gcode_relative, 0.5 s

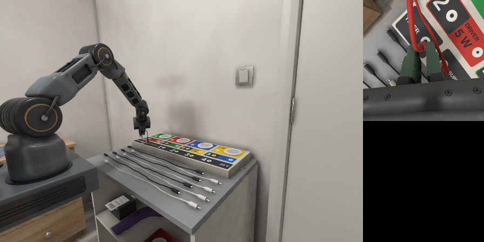R 586 225 889, 26 47 -84, 87 -50 -1, 12. Base. Camera -15 -639 1140, 74 65 -18, 66 -75 -3

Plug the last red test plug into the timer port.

G91 G1 X0.2 Y0.1 Z-4.6 A0.0 B0.0 C0.0 S0.0
